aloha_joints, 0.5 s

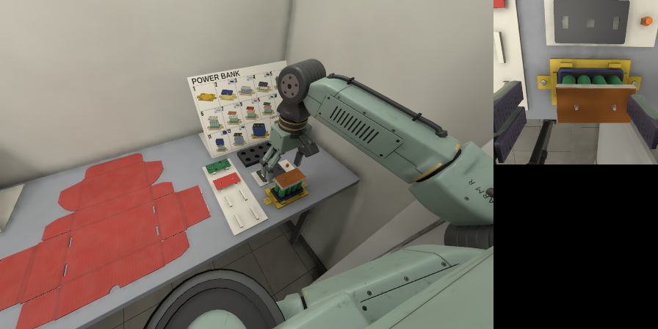R joints 104 104 -69 118 113 -101 13, 514 -260 113, 0 0 -100, 10 -100 0, 97. Torso joints 559. Base. Head -22 46. Camera 230 -31 490, 65 -26 -72, -38 -93 0
[1.822, 1.822, -1.209, 2.065, 1.973, -1.758, 0.230, 0.80, 0.559, 0.000, 0.000, 0.000, -0.389, 0.799]

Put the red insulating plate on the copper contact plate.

[1.571, 1.844, -1.321, 2.119, 1.939, -1.634, 0.496, 0.80, 0.559, 0.000, 0.000, 0.000, -0.387, 0.800]
